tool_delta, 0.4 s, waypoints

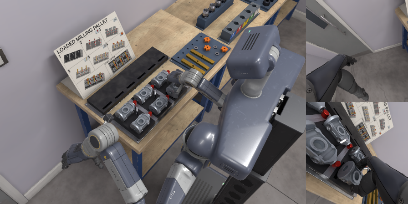R 159 1149 943, 22 94 26, -76 0 64, 49, tips 14 16 124, 23 79 125, 6 79 125, -10 43 56, -22 41 51. L -212 944 413, 7 99 -13, 97 -10 -24, 96, tips 15 12 123, 21 -106 124, 4 -106 125, -13 -107 122, -28 -104 102. Base. Camera 1215, 3 81 59, 100 -3 0

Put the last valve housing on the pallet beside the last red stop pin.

R505500515499500499485t503542486i498477495m500478494r500500500l501499501 L501500500501500499500 B500500500
